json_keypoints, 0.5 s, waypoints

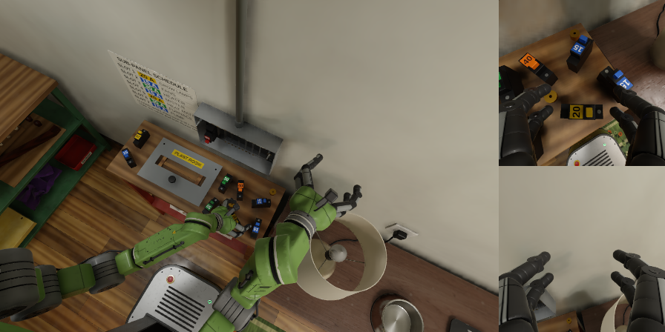R 592 -304 1380, 92 -19 -33, -23 -97 -10, 90, tips 18 -53 146, 18 53 147, -18 53 147, -18 -53 147. L 502 -108 928, 49 -29 -83, -51 -86 0, 90, tips 18 53 147, 18 -53 147, -18 -53 147, -18 53 147. Base. Camera 296 -211 1972, 36 14 -92, 45 -89 4
{"right": {"points": [481.1, -281.3, 1419.8, 604.8, -250.5, 1385.2, 579.0, -357.4, 1374.3], "thumb": [18.4, -53.0, 146.3], "index": [18.4, 53.4, 146.9], "middle": [-18.4, 53.4, 146.9], "ring": [-18.4, -53.4, 146.9]}, "left": {"points": [443.4, -73.5, 1027.3, 473.6, -155.2, 928.1, 529.8, -60.2, 928.2], "thumb": [18.4, 53.5, 147.0], "index": [18.4, -52.9, 146.9], "middle": [-18.4, -52.9, 146.9], "ring": [-18.4, 52.9, 146.9]}, "base": [0.0, 0.0, 0.000]}

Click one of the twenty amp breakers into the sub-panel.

{"right": {"points": [481.3, -281.3, 1419.8, 605.0, -250.2, 1385.1, 579.2, -357.6, 1374.3], "thumb": [18.4, -53.1, 146.3], "index": [18.4, 54.0, 146.1], "middle": [-18.4, 54.0, 146.1], "ring": [-18.4, -53.9, 146.1]}, "left": {"points": [443.2, -73.1, 1004.1, 473.8, -155.0, 905.1, 529.7, -59.9, 905.2], "thumb": [18.4, 53.6, 147.0], "index": [18.4, -53.0, 146.9], "middle": [-18.4, -53.0, 146.9], "ring": [-18.4, 53.0, 146.9]}, "base": [0.2, 0.1, 0.000]}
